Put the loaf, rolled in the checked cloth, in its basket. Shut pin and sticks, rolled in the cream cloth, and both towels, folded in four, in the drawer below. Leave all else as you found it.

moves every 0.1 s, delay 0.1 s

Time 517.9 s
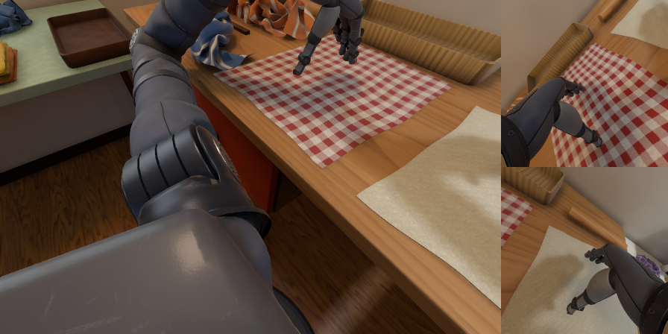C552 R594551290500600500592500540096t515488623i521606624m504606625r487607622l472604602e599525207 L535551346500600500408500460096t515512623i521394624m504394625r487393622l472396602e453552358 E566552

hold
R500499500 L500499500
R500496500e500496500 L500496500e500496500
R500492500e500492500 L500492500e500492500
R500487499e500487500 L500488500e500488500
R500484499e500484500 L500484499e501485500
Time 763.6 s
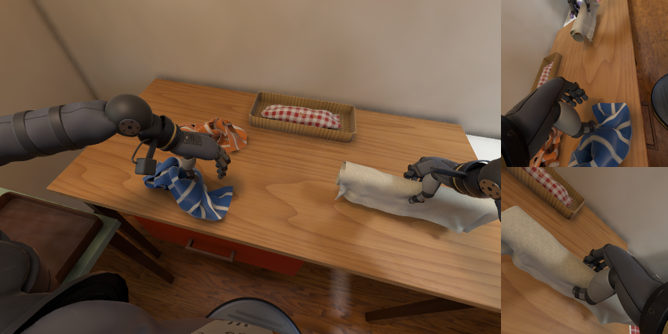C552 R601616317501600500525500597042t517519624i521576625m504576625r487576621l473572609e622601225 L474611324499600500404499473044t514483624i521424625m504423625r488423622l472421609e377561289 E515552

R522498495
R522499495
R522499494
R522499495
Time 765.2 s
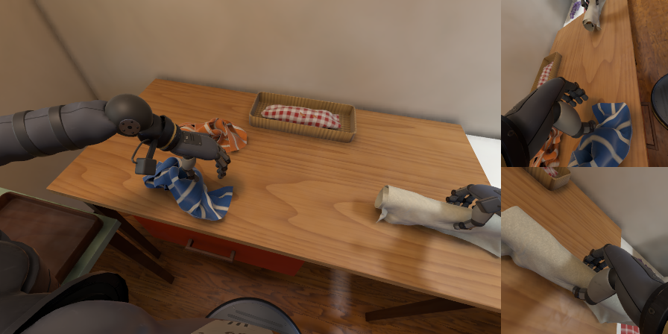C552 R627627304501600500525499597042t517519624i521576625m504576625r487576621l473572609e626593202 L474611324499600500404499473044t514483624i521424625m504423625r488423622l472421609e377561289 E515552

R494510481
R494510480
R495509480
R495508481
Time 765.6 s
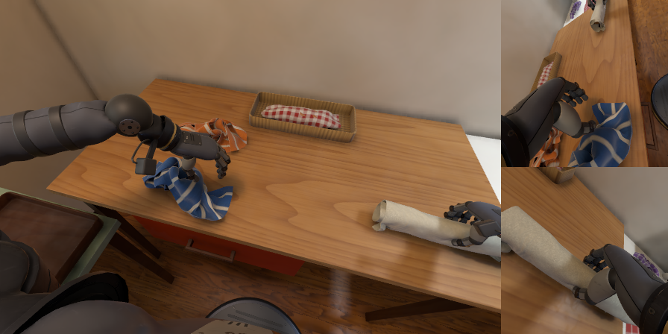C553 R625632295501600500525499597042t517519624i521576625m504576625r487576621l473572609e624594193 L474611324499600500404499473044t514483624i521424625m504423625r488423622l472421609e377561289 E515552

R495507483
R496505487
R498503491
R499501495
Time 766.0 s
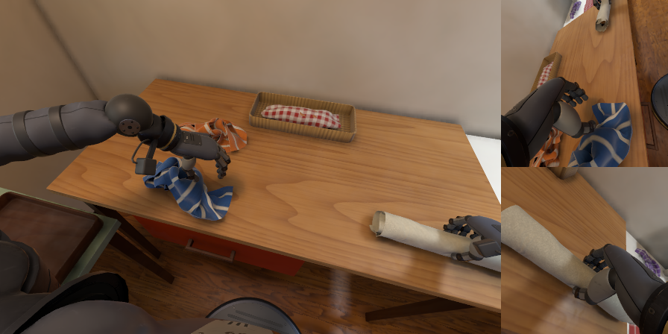C552 R623635289501600500525499597042t517519624i521576625m504576625r487576621l473572609e620595186 L474611324499600500404499473044t514483624i521424625m504423625r488423622l472421609e377561289 E515552

hold
hold
hold
hold
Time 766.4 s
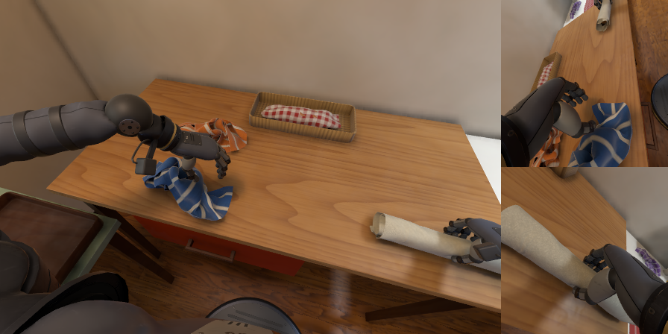C553 R623635288501600500525500597042t517519624i521576625m504576625r487576621l473572609e619596185 L474611324499600500404499473044t514483624i521424625m504423625r488423622l472421609e377561289 E515552

R499500500
R499501499
R500502499
hold
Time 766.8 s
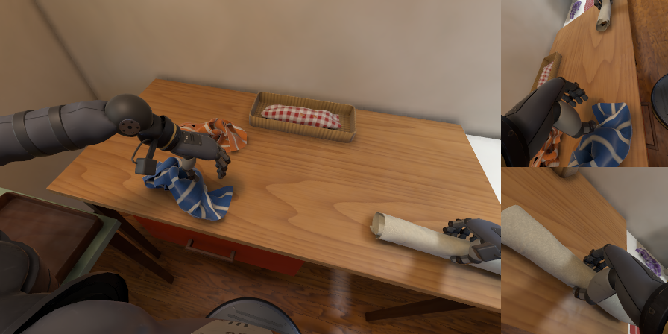C553 R623636288501600500525500597042t517519624i521576625m504576625r487576621l473572609e619596185 L474611324499600500404499473044t514483624i521424625m504423625r488423622l472421609e377561289 E515552

R500501500
R499501500
R499502499
hold
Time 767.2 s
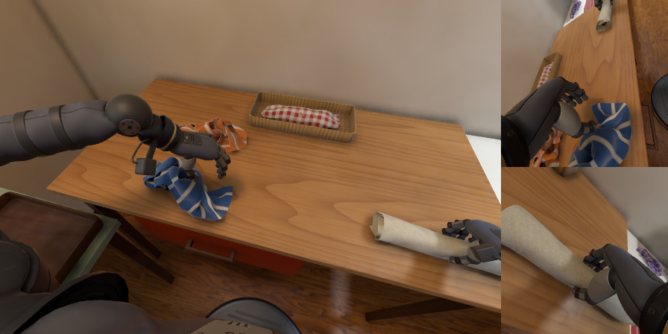C553 R623637288501600500525500597042t517519624i521576625m504576625r487576621l473572609e618596184 L474611324499600500404499473044t514483624i521424625m504423625r488423622l472421609e377561289 E515552

R500501499
R500501500
R499502500
R500501500
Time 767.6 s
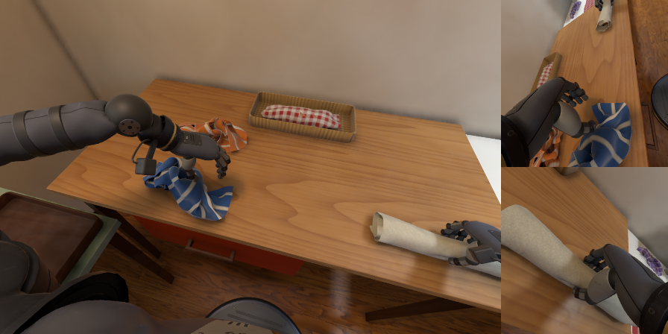C552 R623638288501600500525500597042t517519624i521576625m504576625r487576621l473572609e618597184 L474611324499600500404499473044t514483624i521424625m504423625r488423622l472421609e377561289 E515552

R500501499
R500501499
R500502500
R500503500
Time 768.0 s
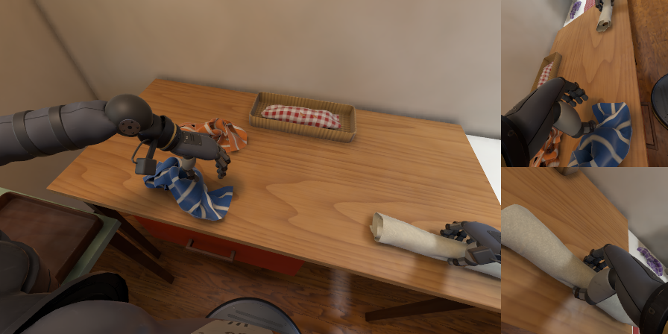C552 R623638288501600501525499597042t516519624i521576625m504576625r487576621l473572609e618597184 L474611324499600500404499473044t514483624i521424625m504423625r488423622l472421609e377561289 E515552

R500499500
hold
hold
hold
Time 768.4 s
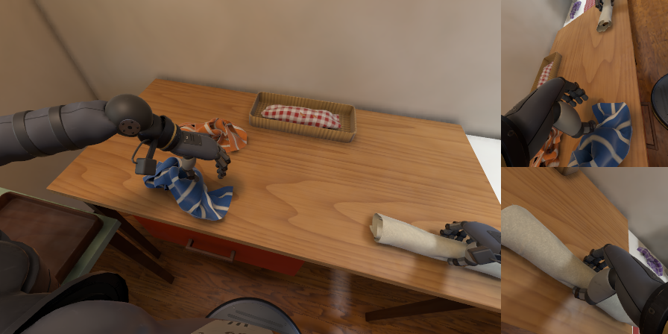C552 R623638288501600500525499597042t516518624i521576625m504576625r487576621l473572609e618597184 L474611324499600500404499473044t514483624i521424625m504423625r488423622l472421609e377561289 E515552

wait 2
R500501500r500497500
Rt500522495i499488498m500493499r500498500l500501500
Rt499510499i499495500m500497500r500501500l500505501
Rt499496500i500504500m500505500r500506500l500511501
Rt499493500i500506500m500506500r500506500l500510500
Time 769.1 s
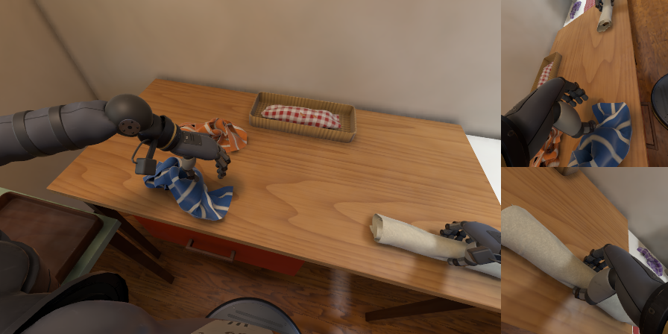C552 R623638288501600501525499597043t516518624i521577625m504576625r487577622l473576609e618597184 L474611324499600500404500473044t514483624i521424625m504423625r488423622l472421609e377561289 E515552

Rt499493500i500506500m500506500l500506499
Rt499495500m500503500
R500499500t500499500i500501500m500501500l500501500
Rt500498500i500502500m500502500r500502500l500503500
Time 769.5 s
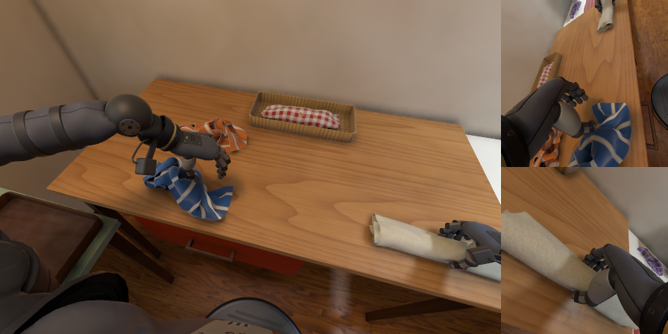C552 R623639288501600500525500597057t515510624i521583625m504583625r487582622l473584609e618597184 L474611324499600500404499473044t514483624i521424625m504423625r488423622l472421609e377561289 E515552

Rt500494500i500507500m500507500r500507500l500505500
Ri500506500r500507500
hold
hold
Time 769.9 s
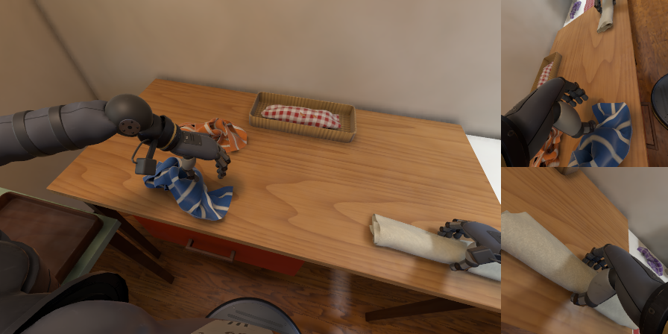C552 R623638288501600500525500597068t515505624i521589625m504589625r487589622l473589609e618597184 L474611324499600500404499473044t514483624i521424625m504423625r488423622l472421609e377561289 E515552

Rl500501500
hold
Rl500502500
hold
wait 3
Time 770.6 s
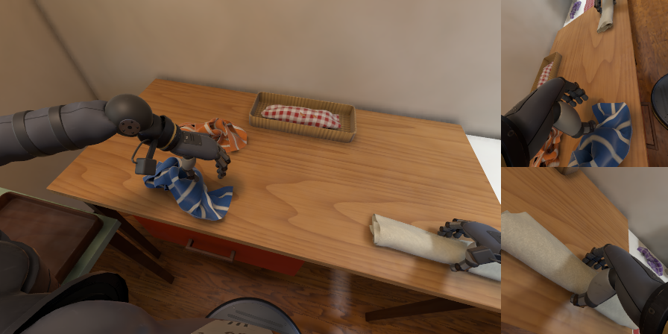C552 R623638288501600500525500597070t515504624i521589625m504589625r487590622l473590609e618597184 L474611324499600500404499473044t514483624i521424625m504423625r488423622l472421609e377561289 E515552

R500499498t500493500i500508500m500507500r500507500l499508497
R499498497t500489500i500511500m500511500r500511500l500508497
Ri500509500l500508497
Rl500505498
R500500499
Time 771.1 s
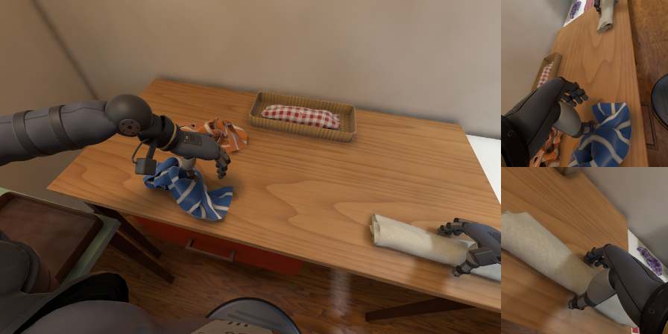C552 R623638287501600500525499597090t515494624i521599626m504599625r487599622l473597606e617597183 L474611324499600500404499473044t514483624i521424625m504423625r488423622l472421609e377561289 E515552

Rl499502499
hold
R500500500
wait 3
L501500501
L503499503501499498500
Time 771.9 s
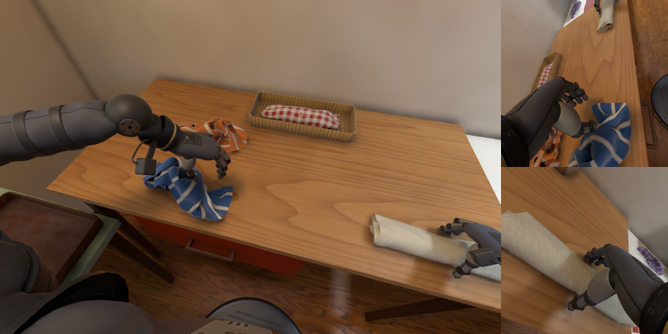C552 R623638287501600500525500597092t515493624i521600626m504600625r487600622l472600605e617597183 L474611324499600500404499473044t514483624i521424625m504423625r488423622l472421609e377561289 E515552

L505499505502498497500
L506499507502497496500
L508498508503497495500e502507501
L511497510504496494500e501509501
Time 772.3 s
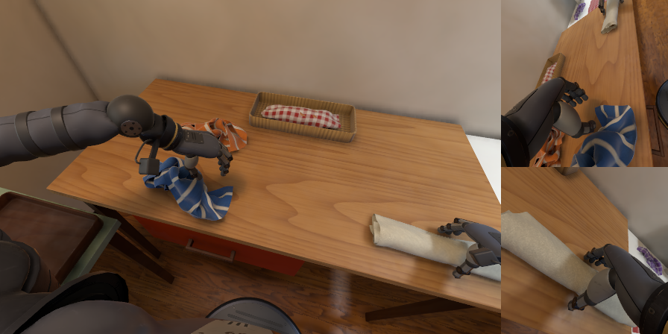C552 R623638287501600500525500597092t515493624i521600626m504600625r487600622l472600605e617597183 L476611326503600502404504471044t514483624i521424625m504423625r488423622l472421609e377561290 E515552

L512497512504496492500e501511500
L513496514504495491500e501512500
L514495514504494490500e502513500
L515493515505494488500e502514499
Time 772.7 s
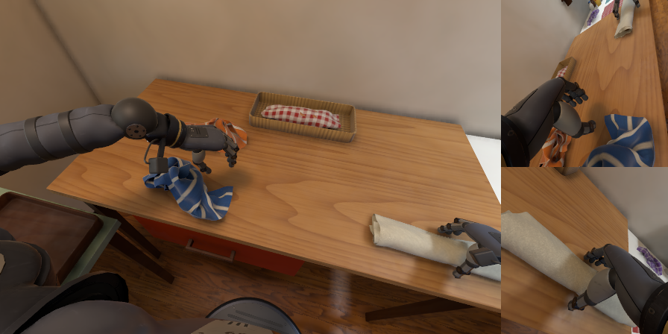C552 R623638287501600500525500597092t515493624i521600626m504600625r487600622l472600605e617597183 L481609331514599508407516466044t514483624i521424625m504423625r488423622l472421609e378566290 E515552

L514492516505494487500e502515498
L513491516505493486500e502516497
L512489517506493485500e502518495
L509488517506493484500e502519493
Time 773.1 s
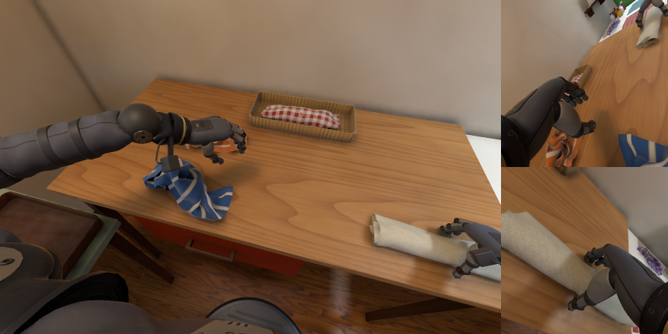C552 R623638287501600500525500597092t515493624i521600626m504600625r487600622l472600605e617597183 L488606338530594517416535459044t514483624i521424625m504423625r488423622l472421609e379572290 E515552

L507488517505493483500e501521491
L503487516505493483500e501521489
L499487515506493483500e501522486
L495487514506493483500
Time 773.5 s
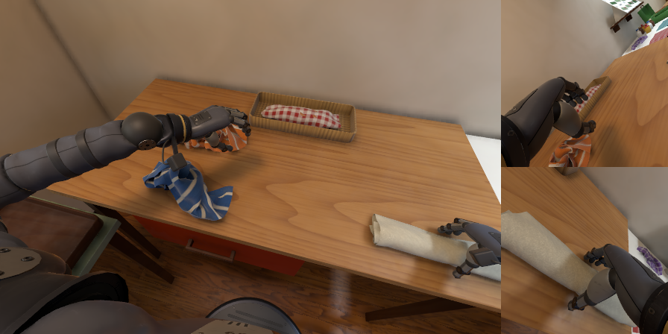C552 R623638287501600500525500597092t515493624i521600626m504600625r487600622l472600605e617597183 L492600346549582528431557455044t514483624i521424625m504423625r488423622l472421609e380580286 E515552

L490488513506493483500
L485489511506493483500
L481492509506493485500
L477495506506494487500
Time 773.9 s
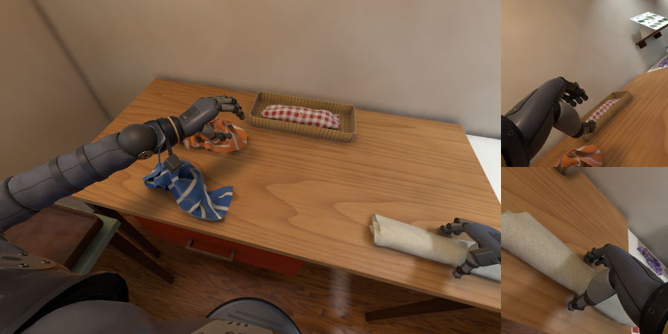C552 R623638287501600500525500597092t515493624i521600626m504600625r487600622l472600605e617597183 L488594352565565540452575455044t515483624i521424625m504423625r488423622l472421609e380589278 E515552

L474497503506495488500
L471499500507496490500e497511470
L469502497506496492500
L467505492505497494500
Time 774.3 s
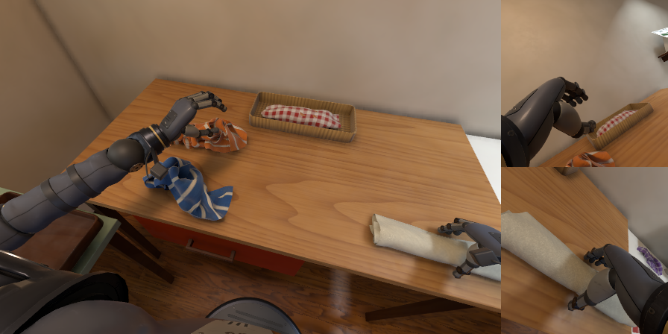C552 R623638287501600500525500597092t515493624i521600626m504600625r487600622l472600605e617597183 L478592354571549551470586459044t514483624i521424625m504423625r488423622l472421609e378595266 E515552

L466508490505498497500e497504465
L467510487505499499500e497502466
L468512485504499500500e497499467
L469512483503500502500e496496468
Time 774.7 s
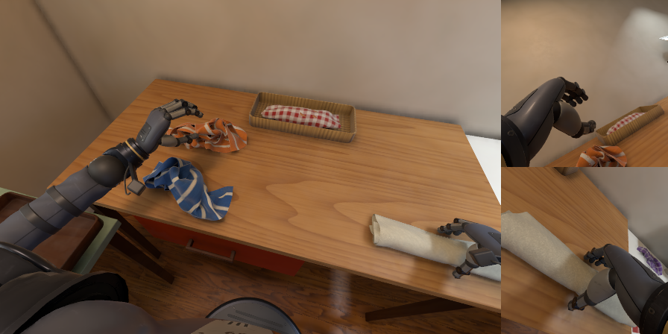C552 R623638287501600500525500597092t515493624i521600626m504600625r487600622l472600605e617597183 L463594350572541556476591465044t515483624i521424625m504423625r488423622l472421609e377597251 E515552

L470513481502501504500e497493469
L472514479501502505500e497491471
L474514479500502506500e497489473
L476514479499502507500e497488475
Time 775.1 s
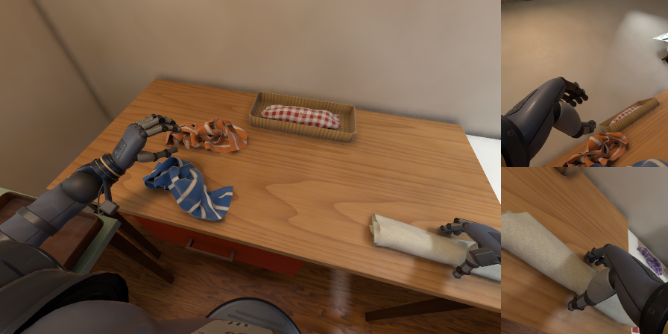C552 R623638287501600500525500597092t515493624i521600626m504600625r487600622l472600605e617597183 L450600342571542557472591468044t515483624i521424625m504423625r488423622l472421609e376594238 E515552

L477514479498503507500e498487477
L478513480497503507500e498487480
L480512481497503507500e498487483
L483510483497503506500e498488485
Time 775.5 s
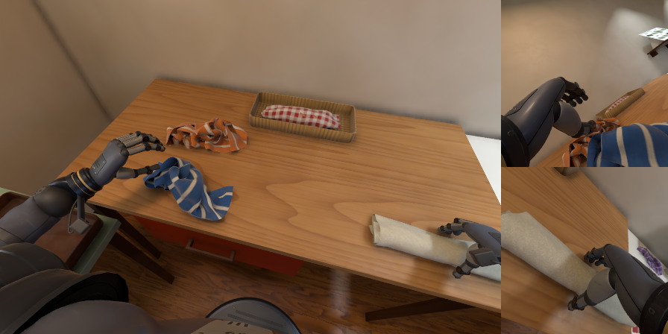C552 R623638287501600500525500597092t515493624i521600626m504600625r487600622l472600605e617597183 L440606333568550553462586467044t515483624i521424625m504423625r488423622l472421609e375589228 E515552

L486509485497503505500e499489488
L488508487497502505500e499490490
L490506489497502505500e499491491
L492504491
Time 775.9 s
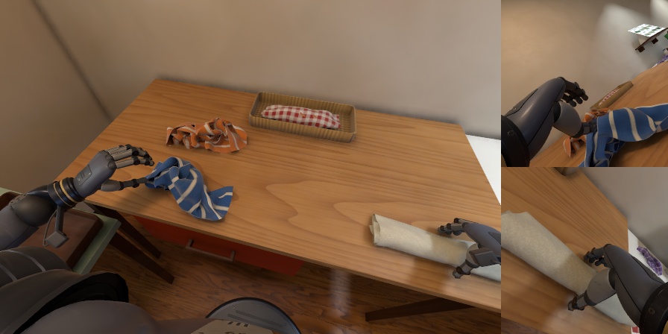C552 R623638287501600500525500597092t515493624i521600626m504600625r487600622l472600605e617597183 L434610326565558548453581465044t515483624i521424625m504423625r488423622l472421609e374584222 E515552

L495503494499501502500
hold
L499500500
hold
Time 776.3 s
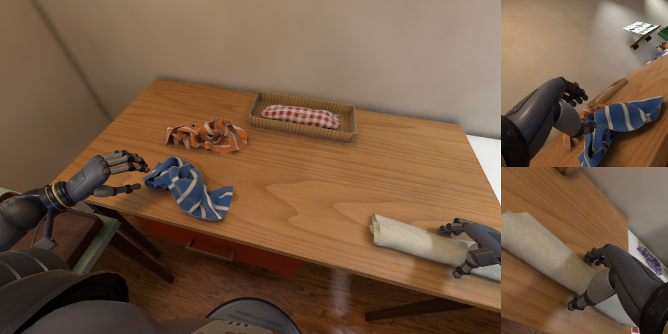C552 R623638287501600500525500597092t515493624i521600626m504600625r487600622l472600605e617597183 L431612323564561546450579464044t515483624i521424625m504423625r488423622l472421609e374583220 E515552

L500500500
hold
R500497500 Lt501497500i500501500m500501500r500501500l500502500
R500490500500499500500 Lt501491499i500504500m500503500e502504499
R500481500500498500500t500501500 Lt500495500i500505500m500505500r500505500l500504500
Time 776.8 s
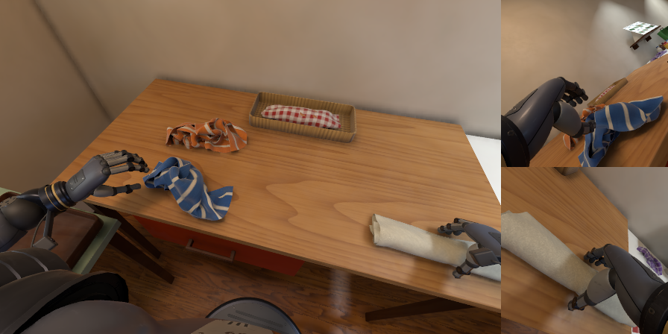C552 R623638287501600500525500597092t515493624i521600626m504600625r487600622l472600605e617597183 L431612323564561546450579464044t515483624i521424625m504423625r488423622l472421609e374582220 E515552

R499473501500497501500 Lt500498500i500502500m500501500l500504500e503506498
R498470502500496501500t500503501i500499500m500499500r500499500l500499501 L500500500499500500500t500492498i500505499m500503499r500506500l500506500e504507498
R497473502499494500500t500501500 Lt500500501i500501500m500502500e504507498
R495480503499492500500t500502500r500498500l500498501 Lt501492499i500505500m500503500
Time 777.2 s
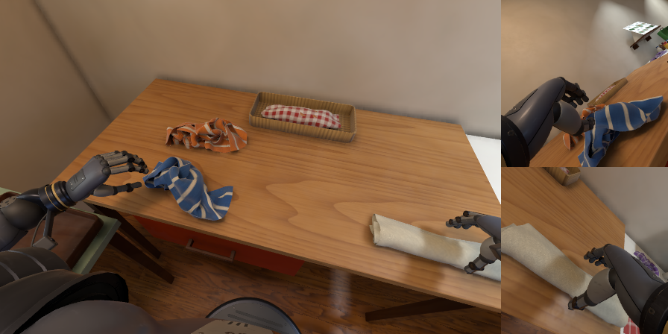C552 R622627287500600500521500598090t515494624i521600626m504600625r487600622l472600605e621592184 L431612323564562546450579464033t515476624i521429625m504427625r488429622l472426609e375585219 E515552

R490485506500489500500t500510501i500496501m500498500 L500501500t500502501i500500501e504507498
R485488509500487500500t501500500i499500500m500499500r500497500l500499500 Lt500496500i500502500m500502500e505509498
R479490512500486500500t500507501i500496500m500497500 L500502500t501487497i500507498m500505499
R473491514500486501500t500498499i500501499r500498500l500499500 L500502500t500502500i500501500m500502500e503506499
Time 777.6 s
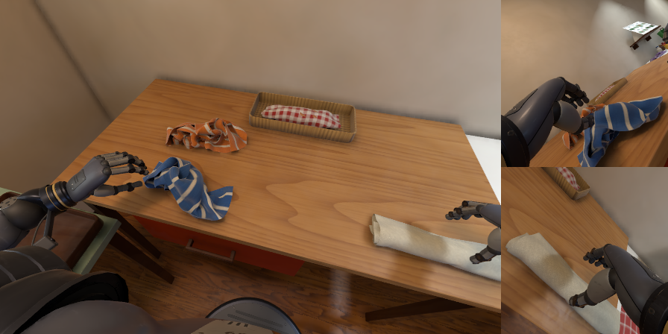C552 R618620290500600500506500600082t515501625i521597626m504598625r487598622l473597606e625587188 L431612323564562546450579464027t515473624i521431625m504430625r488431622l472429609e377588219 E515552

R467491517500486501500t500498499i500499499m500499500r500498500 L500502500
R465492518500486500500t500504500i500498500m500498500r500497500l499501500 L500502500t499509502i500496501
R465493517500487500500t500501500i500498500m500497500l499502499e511489528 L500502500
R463494516501487501500t500504500i500497500m500498500r500497500l499501500e501514531 L500502500
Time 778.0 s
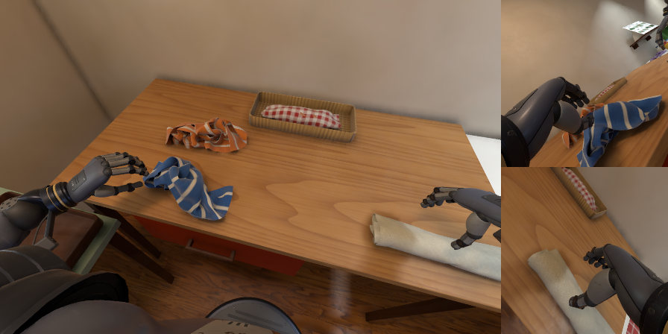C552 R605616296500600499485501599081t515500625i521596625m504596625r487595622l473593608e632577197 L431613323564562546450579464026t515473624i521432625m504432625r488431622l472429609e378589218 E515552

R459495518501486501500t500498500i501500500r500499500e495531536 L500502500
R458496518500486500500t500501500i500499500m500499500r500498500l500499501e492533541 L500503500
R458496518500486500500t500509500i500495500m500496500r500498500e489531542 L500503500
R458497516500486500500t500503500i500495500m500495500r500497500l500498501 L500503500
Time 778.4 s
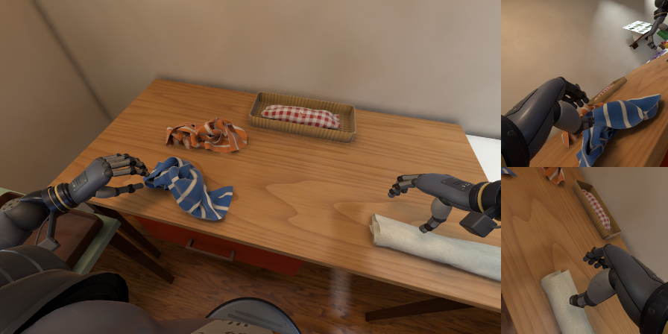C552 R589615303500600499466501594077t515502625i521594625m504594625r487593622l472594608e631587212 L431614323564562546450579464028t515475625i521432625m504432625r488431622l472429609e378590218 E515552

R460498513501486501500t500503500m500498500 L500503500
R462499511501487501500t500498499m500499500r500499500l500499500 L500503499
R463500510500487500500t500503500i500497500m500499500r500498500 L500502499
R462500510500487500500t500499500i500499500r500499500l500498501 L500502500
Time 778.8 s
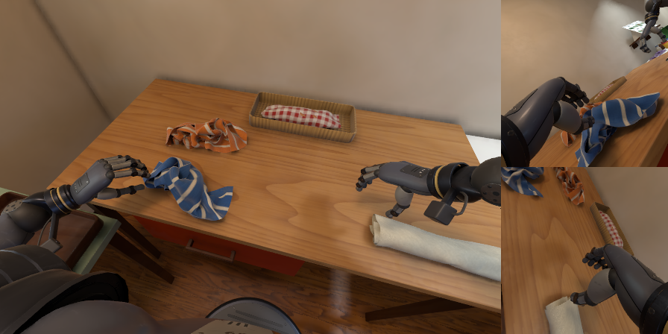C552 R572614309500600500447500585068t515507625i521589625m504590625r487590622l473591609e626596228 L431615323564562546450579464028t515475625i521432625m504432625r488431622l472429609e379590218 E515552

R462500510500487500500t500505500i500497500m500498500r500498500 L500503501
R462500510500487500500t500499500i500499500m500499500r500499500l500498501 L500503500
R461501510500486501500t500502500i500498500m500499500r500497500 L500503500
R460501509500486501500t500510500i500494500m500496500r500497500l500498500 L500503500
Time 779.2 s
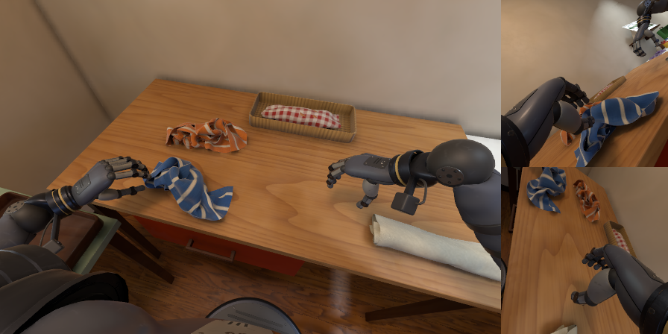C553 R556614314501600500432501573063t515509625i521586625m504589625r487588622l473589609e618601243 L431617323564562546450579464028t515475625i521432625m504432625r488431622l472429609e379591218 E515552

R460501510500487500500t500501500i500498500 L500503500
R460501510501487500500t500505500i500496500r500498500l499498500 L500503500
R460502510500487500500t500496500i500501500m500498500 L500504500
R460502510500487501500t500499500i500499500m499500500r500498500l500498500 L501504500
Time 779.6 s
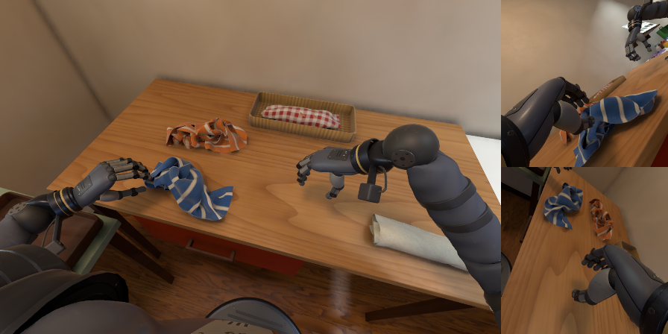C552 R538614318501600500419501558056t515513625i521583625m504585625r488585622l473586609e608603256 L431618323564562546450579464028t515475625i521432625m504432625r488431622l472429609e379592219 E515552

R461502510500487501500t500498500m500498500r500498500 L501504500
R461502510501487500500m500499500r500497500l500498500 L500504500
R461502510501487500500t500507499i500496500m500498500r500498500 L500504500
R462503509500487500500t500502500i500498500m500497500r500498500l500498500 L501505500
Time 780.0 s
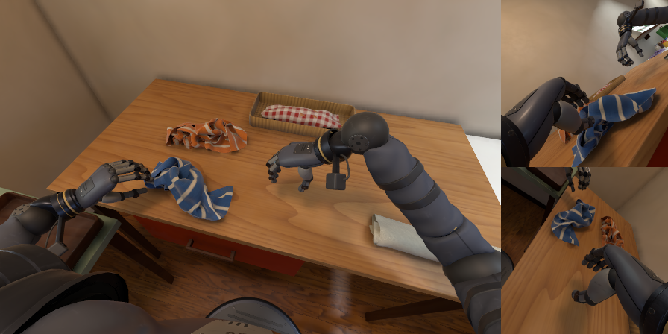C552 R522615322500600500409501541056t515512625i521582625m504583625r488583622l473584610e597603268 L431620323564562546450579464028t515475625i521432625m504432625r488431622l472429609e379592219 E515552

R463503509500487501500t500506500i500496500 L501505500
R464504509500487501500t500499500i500499500m500499500l500501500 L501505501
R464505509500488500500t500503500i500498500m500499500r500498500l500499500 L501506501
R465507509501490500500t500509498i500495499m500497499r500496500l500497500 L501507501
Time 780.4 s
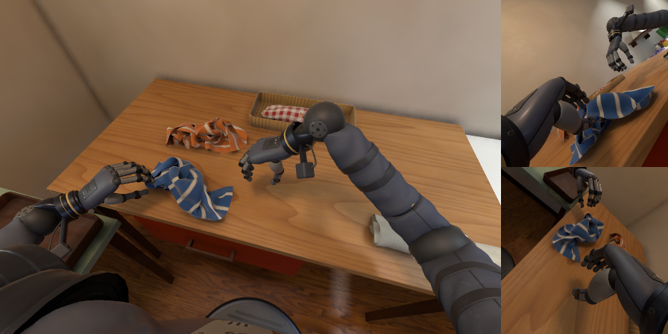C552 R506617326500600499403500522048t515517625i521578625m504581625r488581622l473583610e584602278 L432622323564562546450579464028t515475625i521432625m504432625r488431622l472429609e380593219 E515552

R466513507501492501500t500501500i500499500m500496500 L502509501
R468518506500493501500t500505500i500496500r500497500l500496500 L503511501
R470521504500493501500t500497501i500500501m500500501r500499500l500501500 L503512502
R473521504501494501500t500501500i500499500m500499500r500498500l500498500e480499505 L503511502
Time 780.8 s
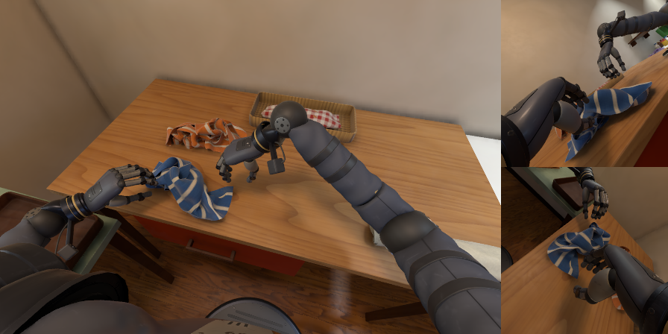C552 R491622329500600499400500509041t515521624i521575625m504577625r488577622l473579610e572601283 L433626324564562546450579464028t515475625i521432625m504432625r488431622l472429609e381595220 E515552

R480518503501496500500t500498500m500497500e490494506 L503509501
R487511502500497500500e496492506 L502505501
R494505500e499495504
hold
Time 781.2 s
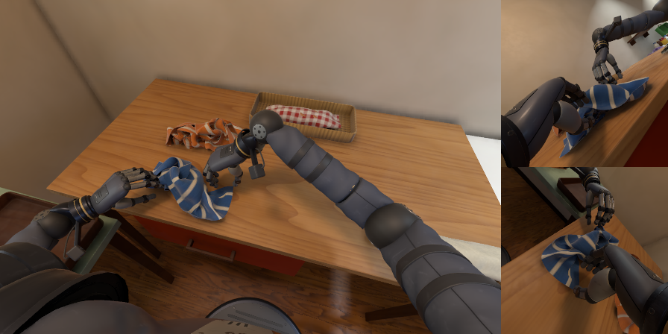C553 R482630331500600500400500502039t515520624i521574625m504575625r488575622l473578610e566599285 L434630324564562546450579464028t515475625i521432625m504432625r488431622l472429609e382598222 E515552

R501500500 L500500500
hold
hold
R500503500e503499500 L501500501501500499500
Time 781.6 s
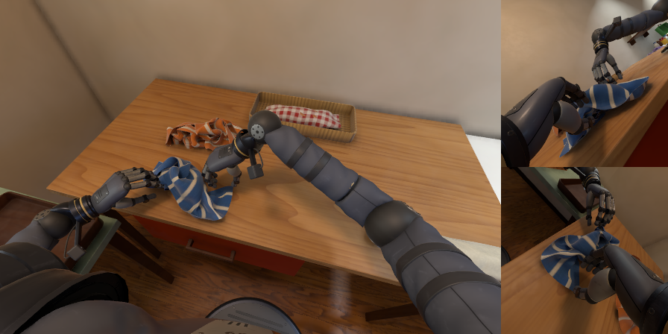C552 R481630331500600500400500502040t515520624i521574625m504575625r488575622l473577610e566598286 L434630325564562546450579464028t515475625i521432625m504432625r488431622l472429609e382598222 E515552

R500506499e504498500 L502501503502500497500
R499510499e504498500 L504502505503500496500
R499512499501500501500e504500499 L505501506504500495500
R500512500 L506501507505500494500
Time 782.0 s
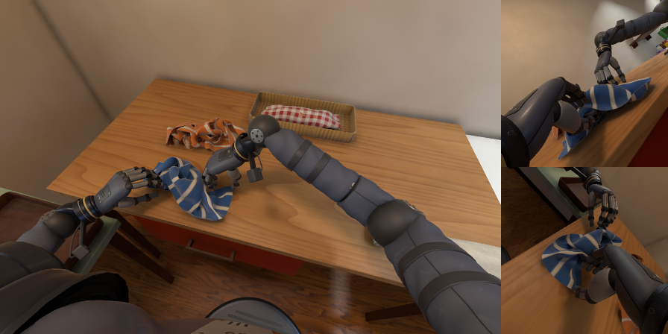C552 R481633331499600500400499502040t515520624i521574625m504575625r488575622l473577610e567597286 L435630326567558547453582466028t515475625i521432625m504432625r488431622l472429609e383601223 E515552

R500510500 L507501508505500494500
R500509500500501500500 L508501508
R500508500 L509500508501500499500
R500506500 L509500507
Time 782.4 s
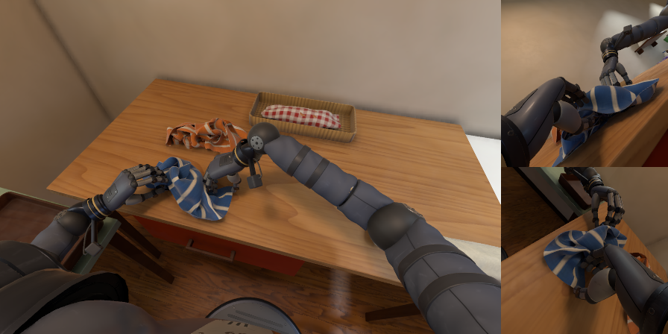C552 R481637331499600500400499503040t515520624i521574625m504575625r488575622l473577610e568599285 L438630330570550550459586471028t515475625i521432625m504432625r488431622l472429609e387607226 E515552

R500505500 L510499507
R500504500 L511499507
R500503500 L510499506
L508499504
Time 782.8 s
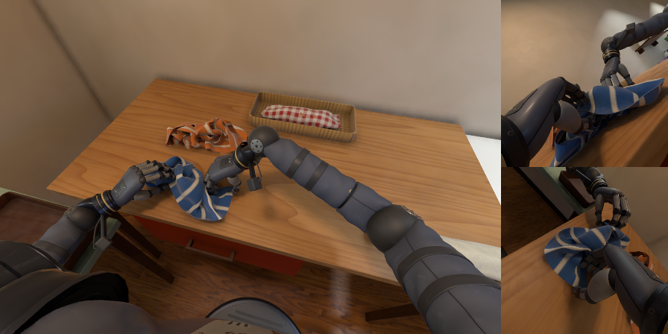C552 R481639331499600501400499503040t515520624i521574625m504575625r488575622l473577610e567600284 L442630333570550550459586471028t515475625i521432625m504432625r488431622l472429609e388608229 E515552

R500501499 L505499503
hold
L501499500
hold
hold
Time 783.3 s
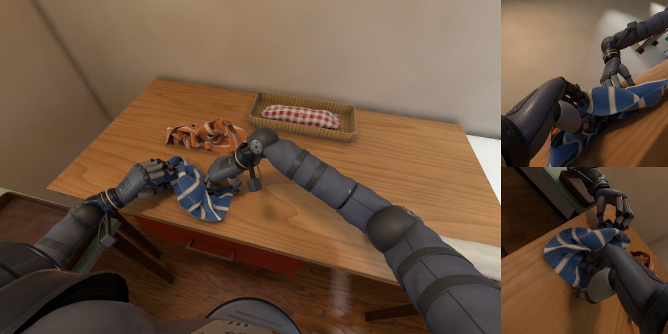C552 R481640331499600501400499503040t515520624i521574625m504575625r488575622l473577610e567600284 L444630334570550550459586471028t515475625i521432625m504432625r488431622l472429609e388609230 E515552

hold
L501500501t500495499i500502500m500501500r500506500l500506500
Lt501484496i500508498m500504499
L501500501t502474492i500513497m500506498
L501500501t503475491i500513496m500507498r500502500l500502500
L502500501m500506498r500502500l500503500
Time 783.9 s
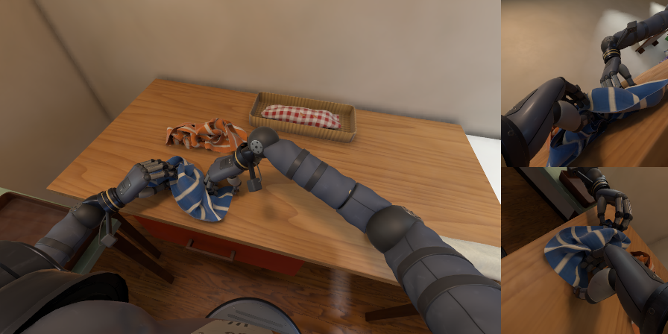C552 R481640330499600501400499503040t515520624i521574625m504575625r488575622l473577610e567600284 L444630334570550550459586471007t516460621i521439624m504436624r488437622l472434609e388609230 E515552

Li499508497m500505499r500503500l500504500
Lt501488495i499509497r500503500
Li499510497m500503500r500503500l500502500
Lt502487494i500511497m500504499r500503500l500502500
